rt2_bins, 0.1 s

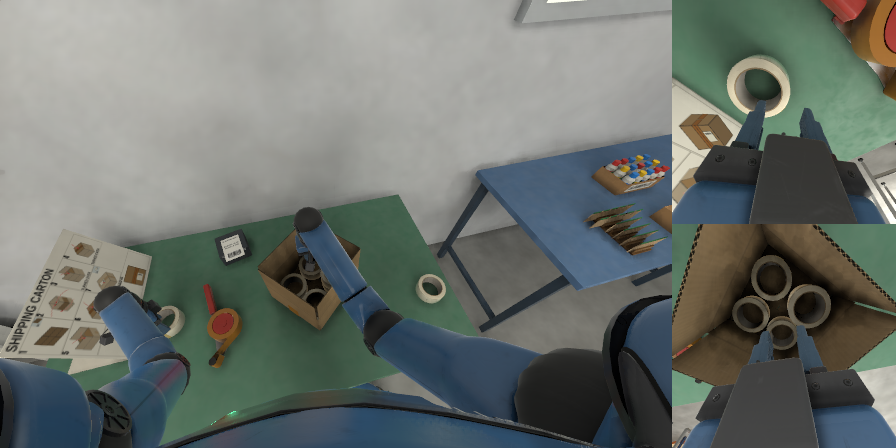R 532 33 249, 12 -1 -99, 12 -99 3, 36. L 390 568 102, 0 0 -100, -69 -72 0, 51. Base. Camera 104 -6 978, 61 -5 -79, -7 -100 0

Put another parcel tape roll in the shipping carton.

0 128 128 128 128 128 128 157 129 128 116 128 128 128 118 128 128 128
